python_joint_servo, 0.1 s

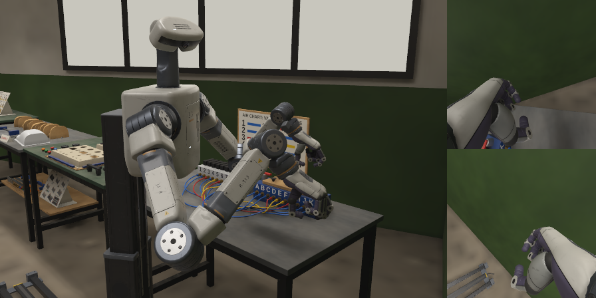R joints 27 38 -14 127 34 -103 32, 500 -256 317, 0 0 -100, 100 0 0, 16, tips 17 25 106, 17 69 108, 6 44 74, -10 41 66, -22 40 60. L joints 27 36 -13 127 33 -104 31, 500 255 316, 0 0 -100, -100 0 0, 17, tips 17 -25 106, 17 -69 108, 6 -44 74, -10 -40 66, -21 -39 60. Torso joints 884. Base. Camera 479 -1259 728, -19 96 -22, 98 20 0
right.servo_j([0.477, 0.657, -0.238, 2.222, 0.592, -1.806, 0.562])
right.gripper.move(0.016)
right.move_thumb(0.017, 0.025, 0.106)
right.move_index(0.017, 0.069, 0.108)
right.move_middle(0.006, 0.044, 0.074)
right.move_ring(-0.010, 0.041, 0.066)
right.move_little(-0.022, 0.040, 0.060)
left.servo_j([0.470, 0.636, -0.224, 2.221, 0.580, -1.811, 0.542])
left.gripper.move(0.017)
left.move_thumb(0.017, -0.025, 0.106)
left.move_index(0.017, -0.069, 0.108)
left.move_middle(0.006, -0.044, 0.074)
left.move_ring(-0.010, -0.040, 0.066)
left.move_little(-0.021, -0.039, 0.060)
torso.move(0.884)
base.move(0.000, 0.000, 0.000)

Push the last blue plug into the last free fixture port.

finish()
